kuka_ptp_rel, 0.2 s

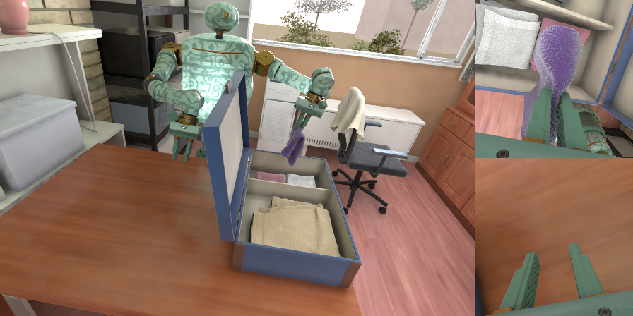R joints 79 5 -69 59 67 -98 -88, 677 -67 225, 52 -11 -85, -23 -97 -1, 34. L joints 58 62 -32 97 134 -132 -109, 472 387 292, 8 -24 -97, -7 -97 24, 8. Torso joints 359. Base. Camera 1436 118 709, -85 2 -52, -3 100 9

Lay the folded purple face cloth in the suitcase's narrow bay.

R: PTP_REL {A1 0.00, A2 -0.01, A3 -0.01, A4 0.05, A5 0.01, A6 -0.06, A7 0.06}
L: PTP_REL {A1 0.58, A2 -1.58, A3 0.00, A4 -1.40, A5 -1.51, A6 0.25, A7 -0.72}
L: GRIP(4.3)
